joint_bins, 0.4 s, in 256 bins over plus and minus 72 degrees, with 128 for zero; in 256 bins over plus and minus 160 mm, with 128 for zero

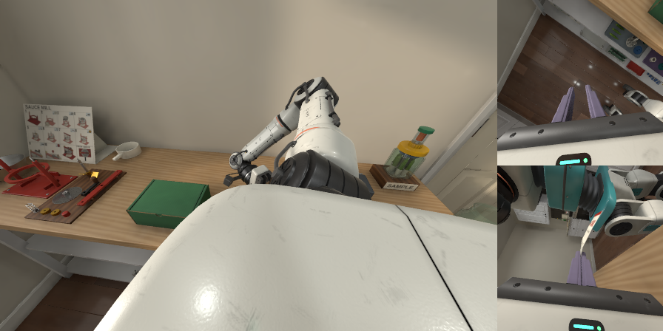R joints 27 99 -75 106 -42 106 -56, 53 -365 158, -74 64 -19, 14 -13 -98, 0. L joints 105 9 -113 59 -68 74 5, 602 58 180, 10 -7 -99, -65 -76 -1, 28. Torso joints 395. Base. Head -75 38. Camera 93 -84 557, 20 -76 -62, -97 -26 0

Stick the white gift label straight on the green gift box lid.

132 118 135 119 150 117 146 1 126 124 129 118 130 130 132 57 128 128 128 128 128 128
